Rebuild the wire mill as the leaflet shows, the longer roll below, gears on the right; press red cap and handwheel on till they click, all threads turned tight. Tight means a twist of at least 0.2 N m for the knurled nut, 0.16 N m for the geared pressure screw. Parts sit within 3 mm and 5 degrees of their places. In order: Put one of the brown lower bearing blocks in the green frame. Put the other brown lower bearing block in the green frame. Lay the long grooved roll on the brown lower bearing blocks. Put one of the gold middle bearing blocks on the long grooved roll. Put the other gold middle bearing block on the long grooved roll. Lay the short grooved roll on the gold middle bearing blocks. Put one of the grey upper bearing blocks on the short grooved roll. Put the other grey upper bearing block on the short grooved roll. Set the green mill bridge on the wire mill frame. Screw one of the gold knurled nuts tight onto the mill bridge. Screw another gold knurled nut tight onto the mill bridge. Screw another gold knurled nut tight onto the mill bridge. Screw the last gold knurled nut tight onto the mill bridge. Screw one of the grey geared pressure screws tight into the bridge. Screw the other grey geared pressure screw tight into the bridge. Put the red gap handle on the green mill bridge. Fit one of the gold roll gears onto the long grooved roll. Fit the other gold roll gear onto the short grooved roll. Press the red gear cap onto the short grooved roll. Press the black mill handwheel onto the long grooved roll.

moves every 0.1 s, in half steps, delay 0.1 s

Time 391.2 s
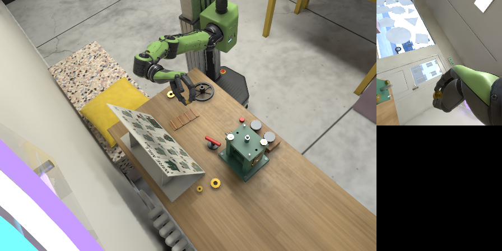C559 R478671373542551425574433496017t515531624i524563625m506564625r490543556e449699468

R569552539543480526500
R570552538544482528500
R572554537543484530500
R574556536541486531500
R576558535541488534500
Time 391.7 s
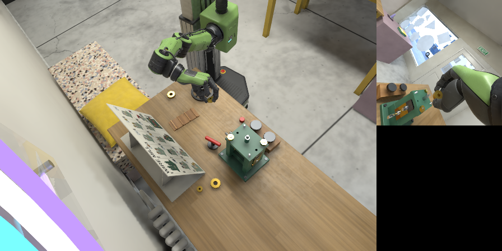C559 R496687384534585459590457487017t515531624i524563625m506564625r490543556e463693464

R577560534539490535500
R578562535539492535500
R576562535537494536500
R557550527528496528500
R536534518518496519500t502511497i498495498m500494498
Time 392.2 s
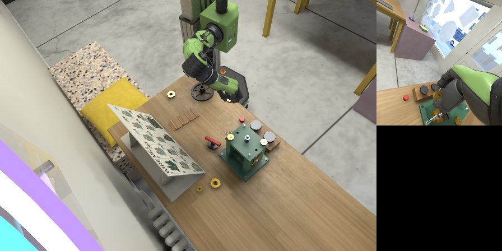C559 R515704394506600494599494485017t515531624i524563625m506564625r490543556e483693459

R513516511509498508500
R505504504
Rt501511497
hold
B501500500
